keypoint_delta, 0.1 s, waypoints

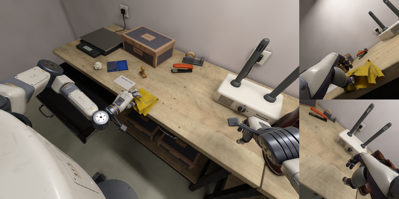R 361 478 227, 4 100 8, 55 -9 83, 34, tips 15 22 125, 24 71 125, 6 71 125, -10 40 66, -21 39 60. L -52 571 472, 46 65 60, -40 76 -52, 26, tips 15 -26 125, 24 -67 125, 6 -67 126, -10 -41 65, -21 -39 59. Base. Camera 1510, 2 77 64, 100 -3 0

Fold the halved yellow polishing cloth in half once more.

R500499500502501504498501497t501500500i501499501m500500500r500500499l500500500 L499496508492510492498506499t500500500m500499500r500500500l501500500
